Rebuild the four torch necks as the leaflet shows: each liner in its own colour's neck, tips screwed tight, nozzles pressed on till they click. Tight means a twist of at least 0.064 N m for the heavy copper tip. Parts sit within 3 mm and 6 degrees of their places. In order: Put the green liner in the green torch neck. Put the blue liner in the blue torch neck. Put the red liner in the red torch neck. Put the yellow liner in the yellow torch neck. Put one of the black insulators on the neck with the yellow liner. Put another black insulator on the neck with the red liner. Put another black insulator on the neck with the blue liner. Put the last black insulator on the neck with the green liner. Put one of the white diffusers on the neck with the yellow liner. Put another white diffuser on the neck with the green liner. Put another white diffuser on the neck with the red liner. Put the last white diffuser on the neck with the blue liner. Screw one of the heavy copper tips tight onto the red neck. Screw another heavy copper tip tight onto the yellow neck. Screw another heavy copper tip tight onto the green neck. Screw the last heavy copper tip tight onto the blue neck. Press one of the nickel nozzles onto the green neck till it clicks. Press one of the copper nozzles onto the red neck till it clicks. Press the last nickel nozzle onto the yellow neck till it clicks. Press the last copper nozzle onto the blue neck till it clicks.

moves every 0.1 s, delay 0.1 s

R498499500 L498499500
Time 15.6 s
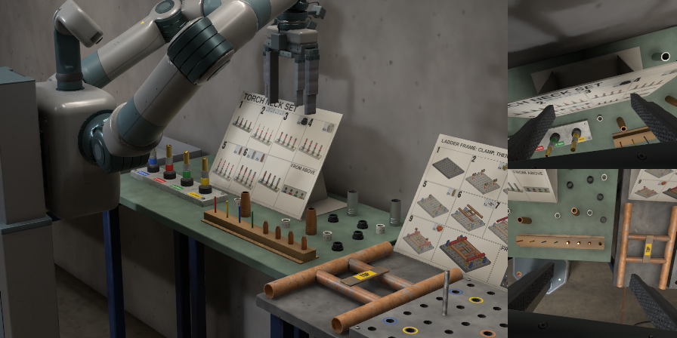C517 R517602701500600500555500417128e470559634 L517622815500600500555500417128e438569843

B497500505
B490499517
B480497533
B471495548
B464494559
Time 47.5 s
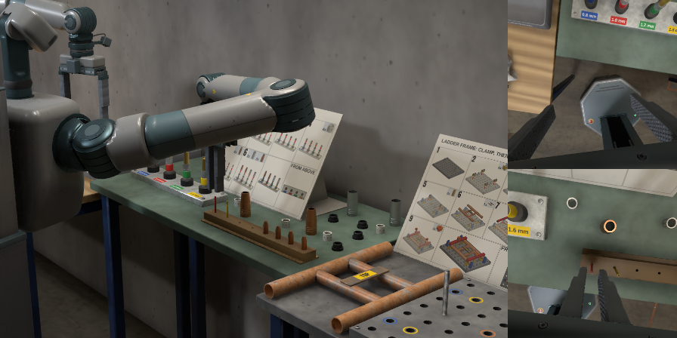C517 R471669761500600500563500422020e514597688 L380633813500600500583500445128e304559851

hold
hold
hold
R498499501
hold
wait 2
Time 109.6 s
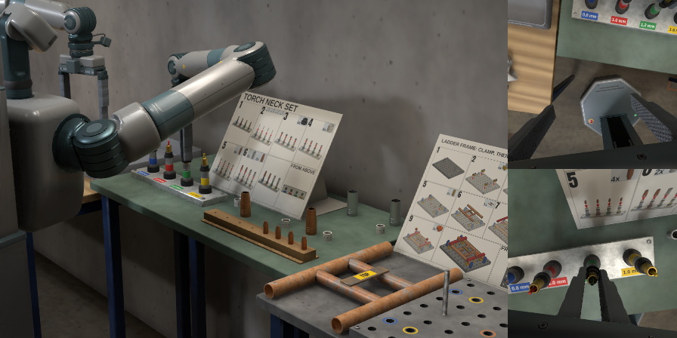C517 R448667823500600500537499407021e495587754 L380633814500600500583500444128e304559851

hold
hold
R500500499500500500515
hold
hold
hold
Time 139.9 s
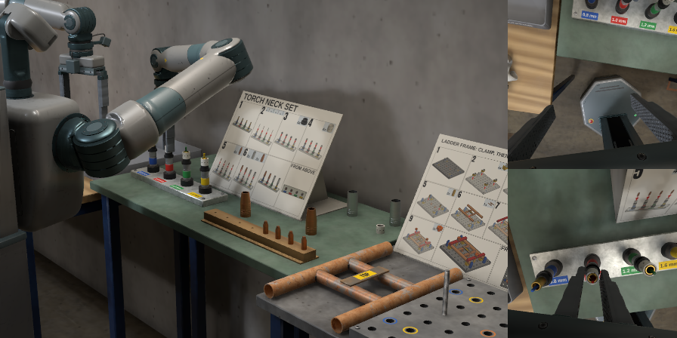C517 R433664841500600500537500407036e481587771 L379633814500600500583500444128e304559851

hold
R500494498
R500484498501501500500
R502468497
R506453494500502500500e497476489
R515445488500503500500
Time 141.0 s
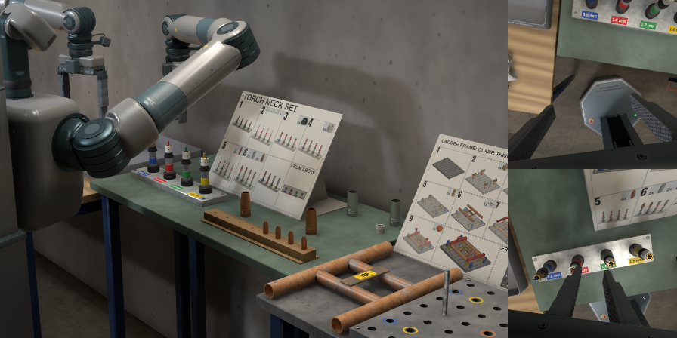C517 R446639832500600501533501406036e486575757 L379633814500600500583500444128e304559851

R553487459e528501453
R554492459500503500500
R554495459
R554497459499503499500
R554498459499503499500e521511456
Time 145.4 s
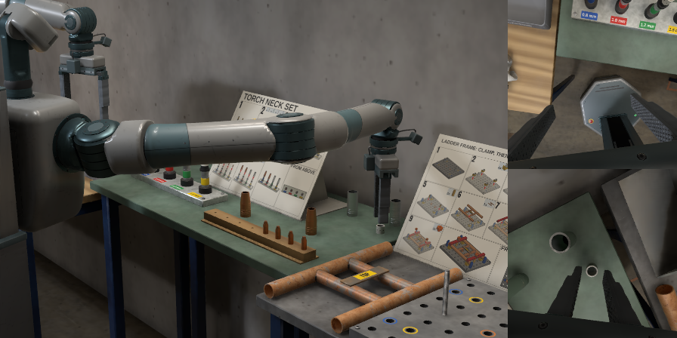C517 R575682738500600500508500400036e515612677 L380633813500600500583500444128e304559851

R499519500
R499518500
R498511500
R498504500
hold
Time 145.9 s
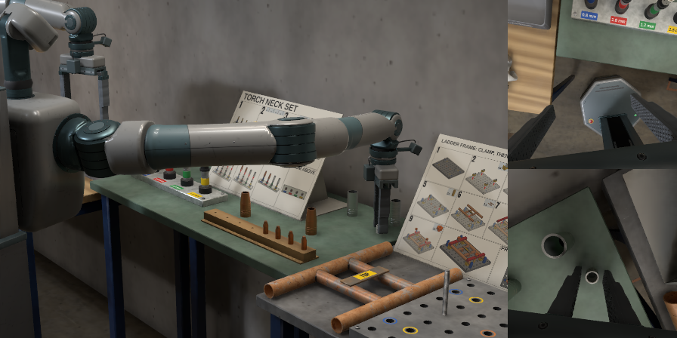C517 R575689738500600500508500400036e516615677 L380633813500600500583500444128e304559851

R499499499500500500480
hold
hold
hold
R498498500
hold
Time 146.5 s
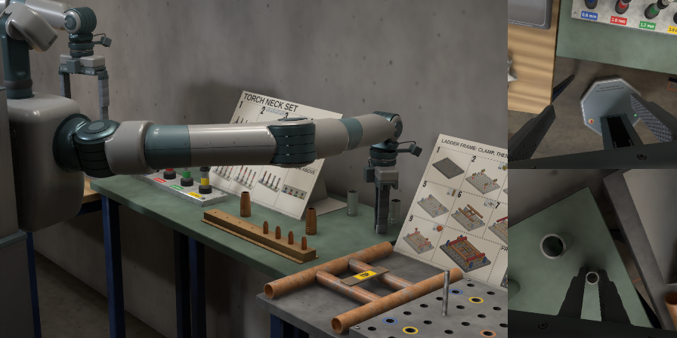C517 R575690738500600500508500400020e516615677 L380633813500600500583500444128e304559851

hold
hold
R498487500
R497475501500499500500
R494459504
R490448506500498500500
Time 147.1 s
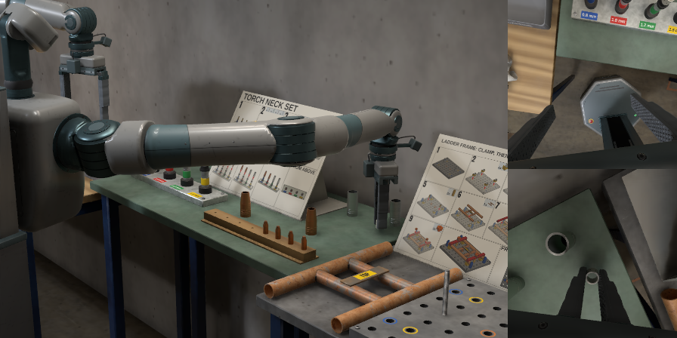C517 R575685738500600500509500400020e515614677 L380633813500600500583500444128e304559851

R484442511500498500500e499480506
R477441516500497500500e499477508
R469445523499497500500
R462450528499497500500
R457458532
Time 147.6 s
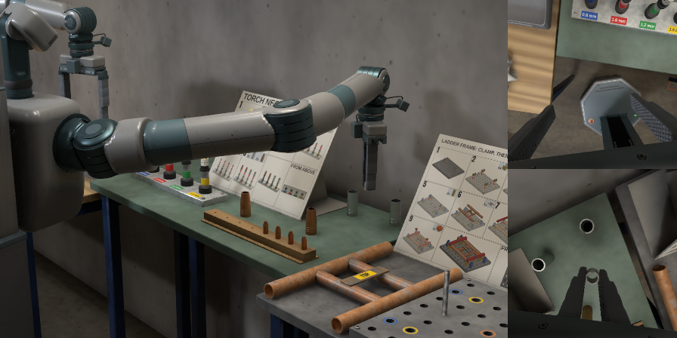C517 R566661745501600500513500401020e514606677 L380633813500600500583500445128e304560851

R454464534500498501500
R451471536500497501500
R448476538500497501500e499484519
R447481539500497501500e498483520
R446484539500497501500
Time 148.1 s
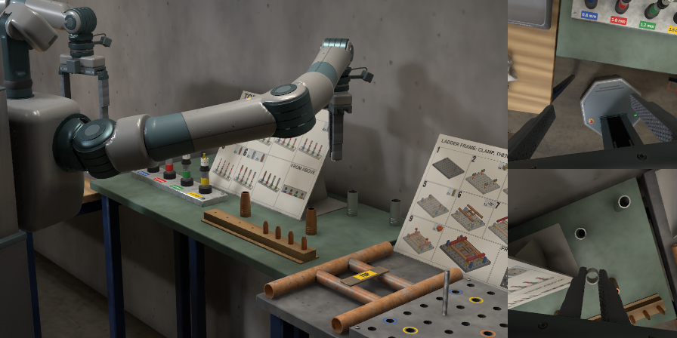C517 R546647761501600499516499401020e514599683 L380633813500600500583500444128e304559851

R446488540
R445491541501498501500
R445494541501497501500e498488532
R445495541e496486534
R445497540500497501500e495485537
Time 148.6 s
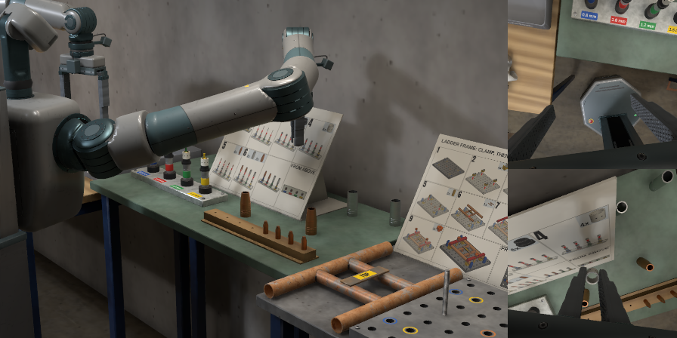C517 R522643779500600500520500402020e513593695 L380633813500600500583500444128e304559851

R445499541500497500500e493485540
R445501541
R445502541501498500500
R445502540501497501500
R445503540501497501500e487491546
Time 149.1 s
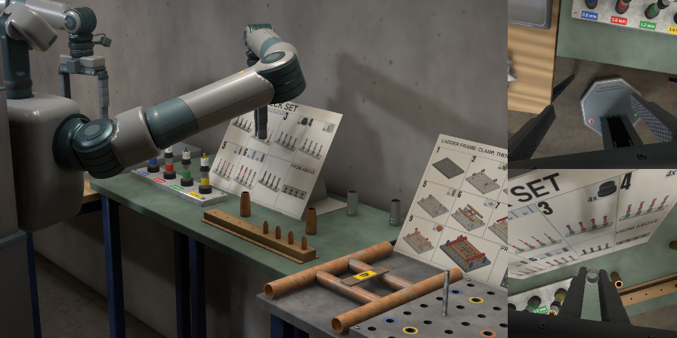C517 R499643797501600499524499403020e510586712 L380633813500600500583500444128e304559851

R446504540501497501500e484490548
R446504540501497500500
R446504540
R446504540500497500500
R446504540e474495552
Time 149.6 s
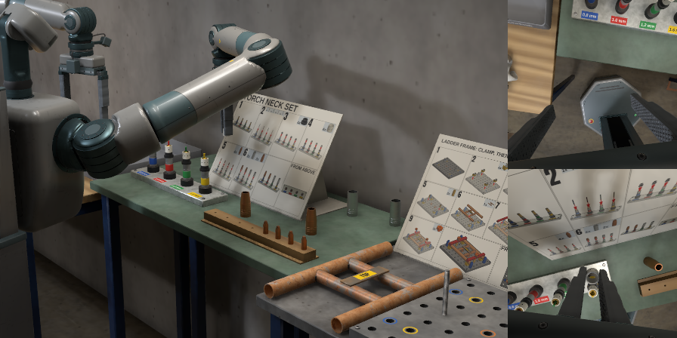C517 R475645815500600500528499404020e503582733 L380633813500600500583500444128e304559851

R446504540501497501500e471495551
R445505540
R446505540501497500500
R446505540501497500500
R446505540501497500500
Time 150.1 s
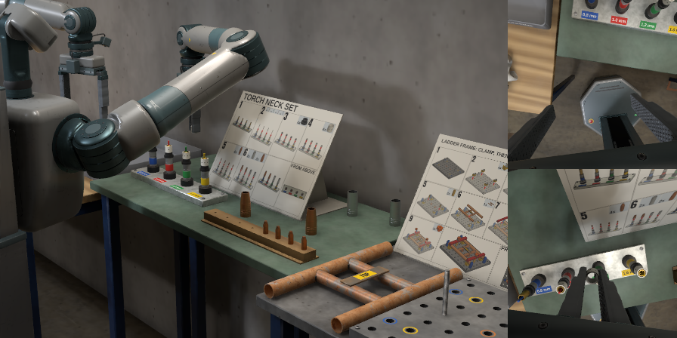C517 R451648834500600499532499405020e490580755 L380633813500600500583500444128e304559851

R446506540501497500500e458503547
R447506539e455504545
R448507539501498500500e453506543
R451508536501498500500
R461509529501498500500
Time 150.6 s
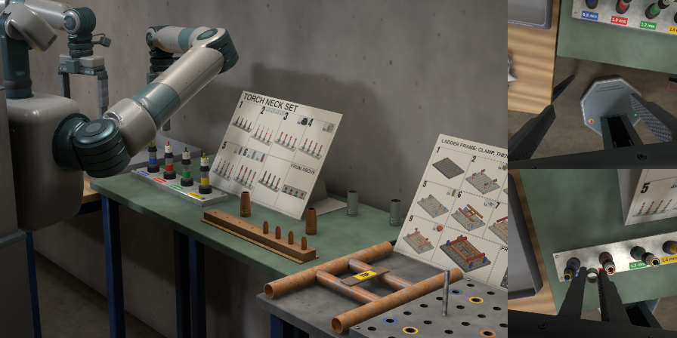C517 R428651852500600499535499407020e472581776 L379634814500600500583500444128e304559851

R474509519501498500500
R487506509
hold
hold
hold
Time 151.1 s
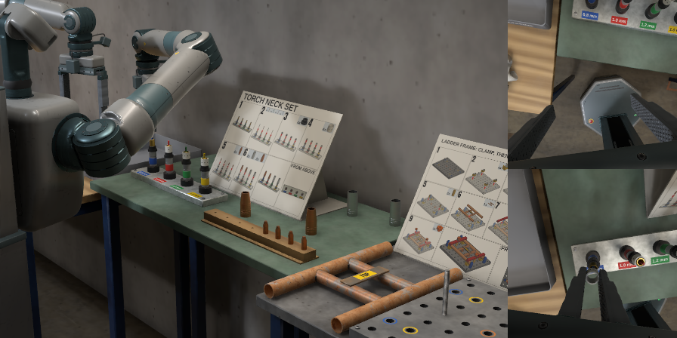C517 R419654859500600500537500407020e461584785 L379633814500600500583500444128e304559851

hold
hold
hold
R501499498
R502499497
hold
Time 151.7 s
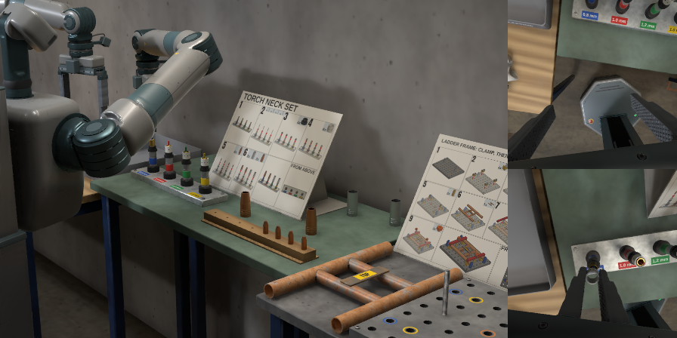C517 R419654859500600500537500407020e461584785 L379633814500600500583500445128e304559851

hold
hold
R500506498
R500513498
R501520498
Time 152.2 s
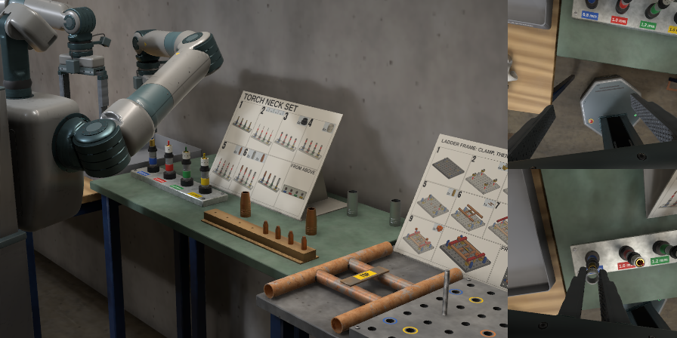C517 R419655858500600500537500407020e462585784 L379633814500600500583500444128e304559851

R501522498
R500520498
R500516498
R500509498
hold
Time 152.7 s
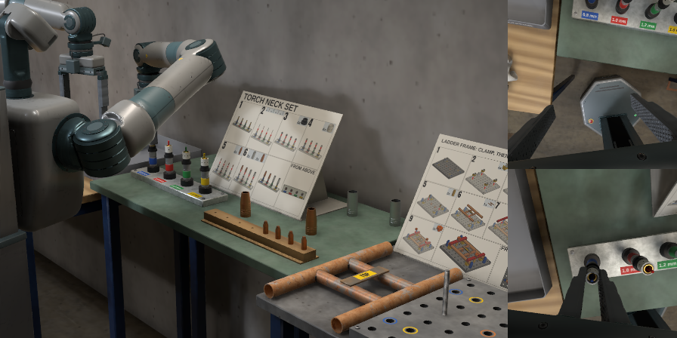C517 R419664858500600500537500407020e463589785 L379633814500600500583500445128e304559851

hold
hold
R500499498500500500516
hold
hold
R500499499
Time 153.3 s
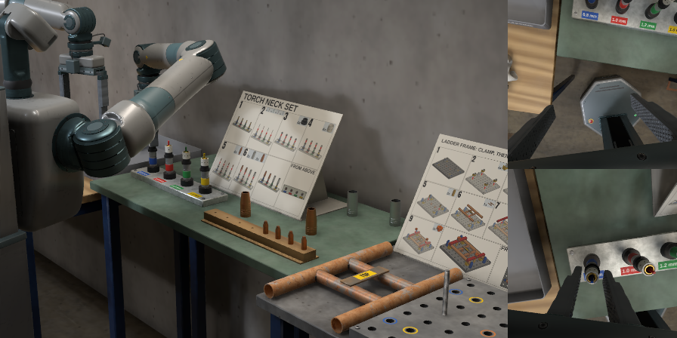C517 R419664858500600500537500407036e463590786 L379633814500600500583500444128e304559851

R500493499
R500483499
R502468496
R504452491e498475490
R511446481500500500490
R520450467
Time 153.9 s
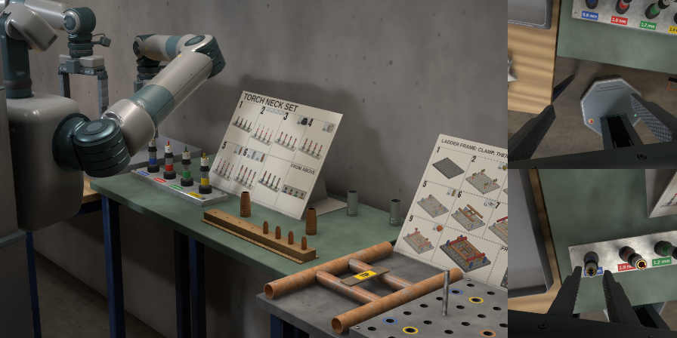C517 R420655858500600500537500407036e463585784 L379634814500600500583500444128e304559851

R528464454
R534477445
R536488441e546490452
R536496440e545494450
R536501440e543499449
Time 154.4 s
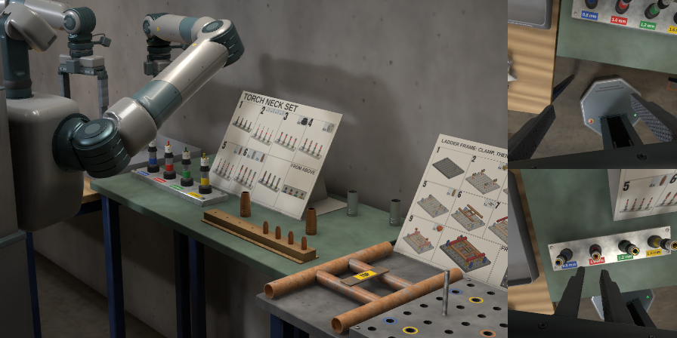C517 R431640839500600501537500407026e477575767 L380633814500600500583500444128e304559851

R536506440e542504448
R536509440e540508447
R536511440e538511446
R536513440e536514444
R536514441e533516443
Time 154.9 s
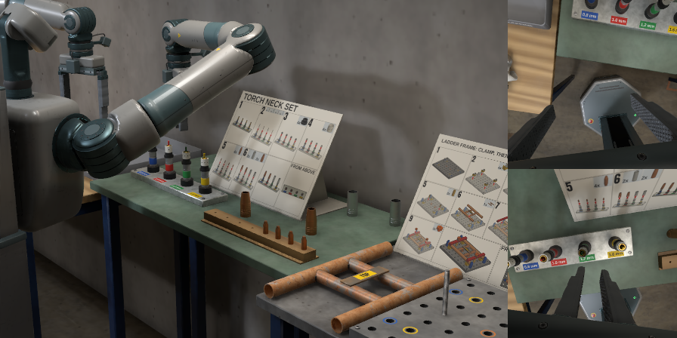C517 R447642813500600501537501407026e496575743 L380633814500600500583500444128e304559851

R535515441e530519441
R534516441e526521441
R534517442e523522438
R535517442
R534517443
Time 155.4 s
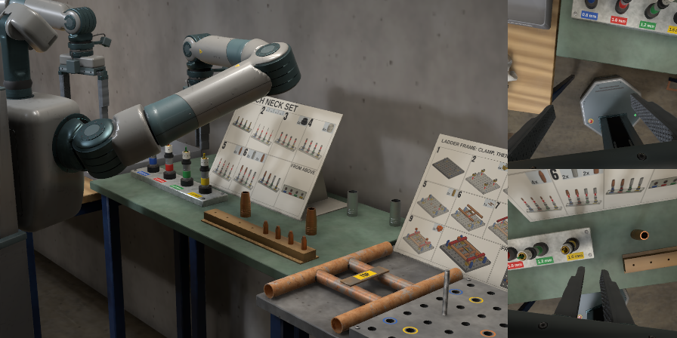C517 R463649787500600501537500407026e509583715 L380633813500600500583500444128e304560851

R534517442
R534517443e508531433
R534517443e503532432
R534517443e499535432
R533517443e494536434
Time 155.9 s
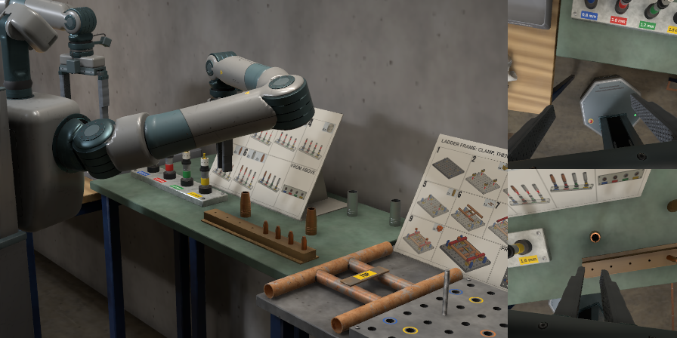C517 R479657762500600501538501407026e514597685 L380633813500600500583500444128e304560851

R533518443
R533518443
R534519443
R533519444
R529519452
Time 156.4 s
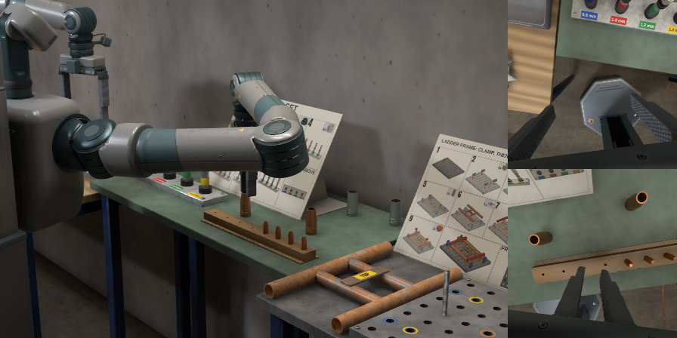C517 R494666737500600501538501407026e508615655 L380633813500600500583500444128e304560851

R521517464
R512512479
R505506490
hold
hold
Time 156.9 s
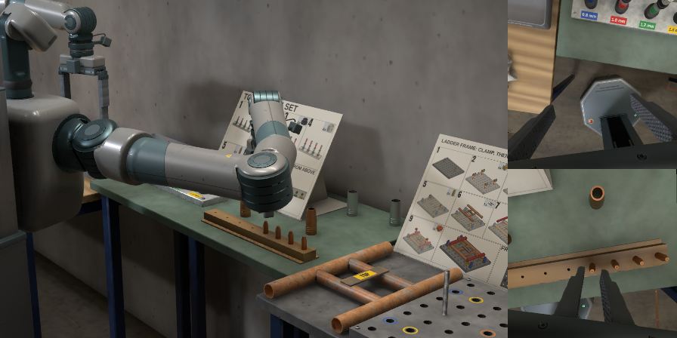C517 R503673722500600500538500407026e501625640 L380633813500600500583500445128e304560851

R499499500500500500500
hold
R499501500
R499504501
R498511501
R498520501
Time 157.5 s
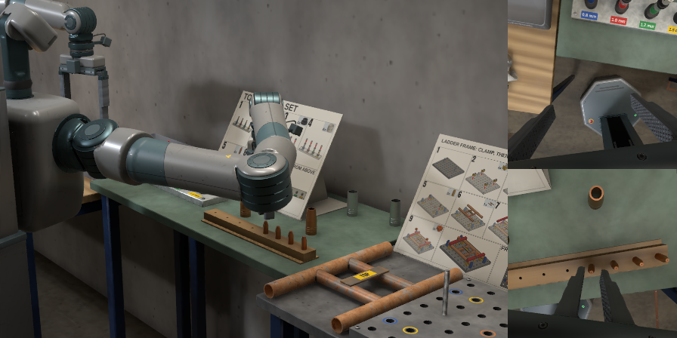C517 R503674722500600500537500407026e501625640 L380633813500600500583500444128e304560851

R498525500
R499523499
R499516499
hold
hold
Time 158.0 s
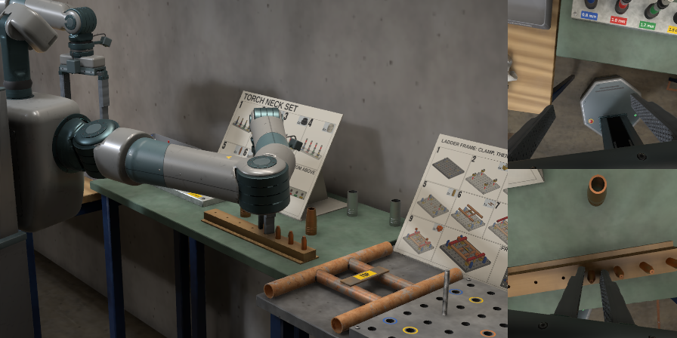C517 R503683722500600500537500407026e500626639 L380633813500600500583500444128e304560851

hold
R499499500500500500481
hold
hold
hold
R499499500500500499495
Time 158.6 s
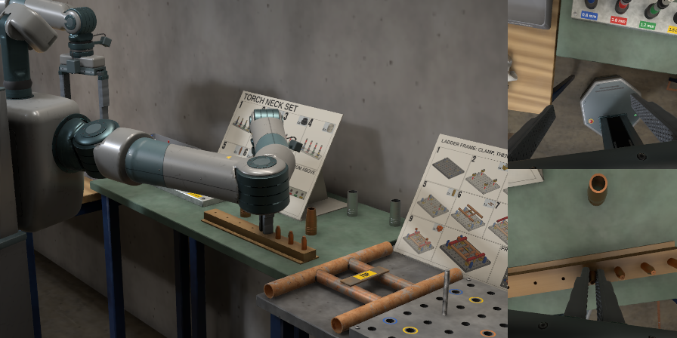C517 R503684723500600500538500407012e500626638 L380633813500600500583500445128e304560851

hold
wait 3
R498499500
R497499501
hold
hold
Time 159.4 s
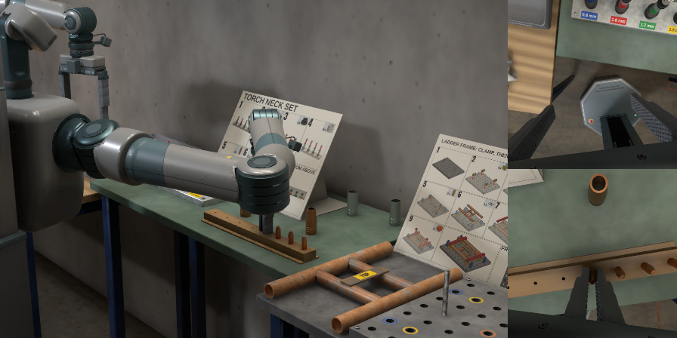C517 R503684723500600500537500407012e500626639 L380633813500600500583500444128e304560851

hold
R498489500500497501500
R497477502500494501500
R492463512500489500500
R486456523500485500500
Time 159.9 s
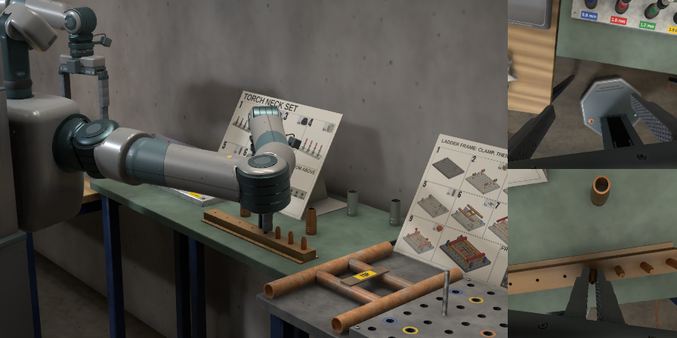C517 R503681723500600500540500408012e500626639 L380633813500600500583500444128e304560851

R478457536500482500500
R473462544500480500500e523464549
R468470550500480500500e522459556
R467476553500480500500e519458560
R466481554500481500500e515460564
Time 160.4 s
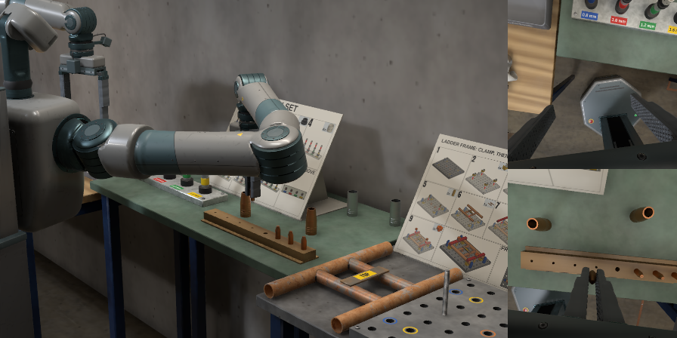C517 R494664739500600500563500422012e509613657 L380633813500600500583500445128e304560851

R465484555501481501500e510464567
R465486556501481501500e507468567
R465488557501480501500e503471569
R465490557501480500500e499473570
R465491557501480500500e495477570
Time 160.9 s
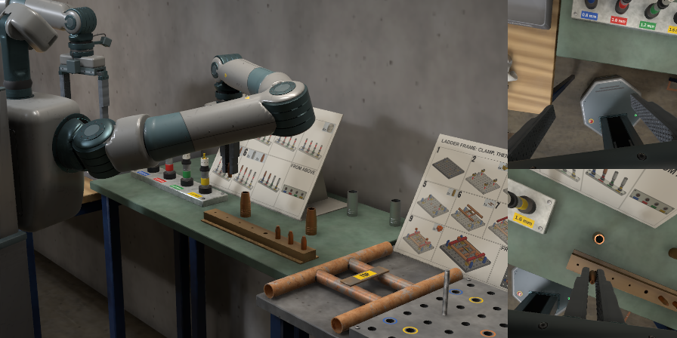C517 R479657763500600499583499444012e514597686 L380633813500600500583500444128e304559851

R465492557501481500500e492481569
R465493557501481500500e488484569
R465493557501481500500e485487568
R465494557501480500500e482490566
R465494557501480500500e479493565
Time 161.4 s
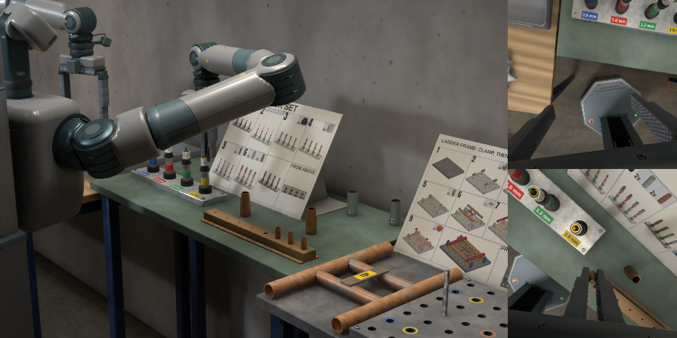C517 R464654789500600499596499472012e510587717 L380633813500600500583500444128e304559851

R465494557501480500500e476495563
R465495556501481500500e473497561
R465495556501481500500e470499559
R466495556501481500500e468501557
R466495557501481500500e465503556
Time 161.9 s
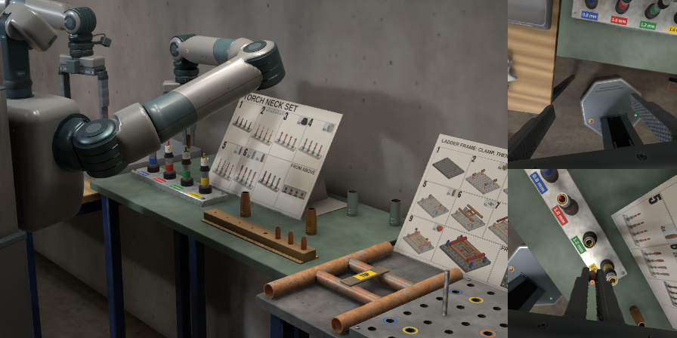C517 R449652814500600499600500502012e499584746 L380633814500600500583500444128e304559851

R467496556501481500500e463505554
R468499553501481500500e463507549
R476502541501485500500
R484505527501490500500
R493504513502495500500
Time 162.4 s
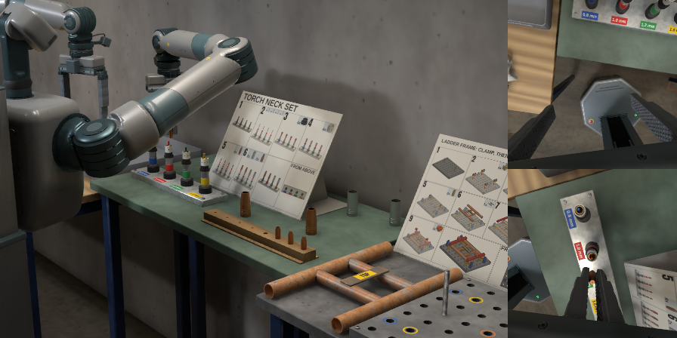C517 R435651838500600499595500530012e483586768 L379634814500600500583500444128e304559851

hold
R500499500501499500500
hold
hold
R501503498
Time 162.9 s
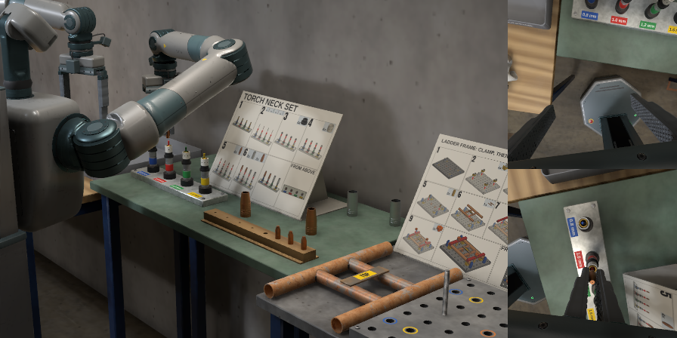C517 R433652842500600500594500534012e481587771 L379633813500600500583500444128e304559851

R501508497
R501512497
R501514498
R501513499
R500510499500504500500
